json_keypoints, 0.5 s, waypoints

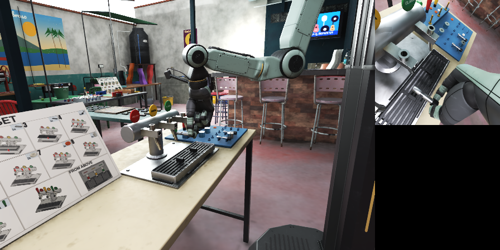R 482 235 925, 9 42 -90, -17 -88 -44, 2, tips 21 43 148, 22 73 150, 8 54 76, -13 52 67. Base. Camera 261 948 1149, 31 -92 -25, -95 -31 -4
{"arm": {"points": [470.7, 183.9, 1032.5, 483.9, 244.6, 929.3, 480.1, 225.2, 919.7], "thumb": [20.8, 42.7, 148.0], "index": [22.1, 73.4, 150.2], "middle": [8.1, 54.0, 75.9], "ring": [-13.4, 52.2, 67.2]}, "base": [0.0, 0.0, 0.000]}

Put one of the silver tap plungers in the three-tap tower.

{"arm": {"points": [499.7, 240.1, 1039.5, 514.4, 307.5, 940.7, 510.9, 290.1, 930.5], "thumb": [23.6, 57.8, 142.9], "index": [23.9, 57.6, 144.7], "middle": [8.1, 53.2, 76.5], "ring": [-13.4, 52.3, 67.2]}}
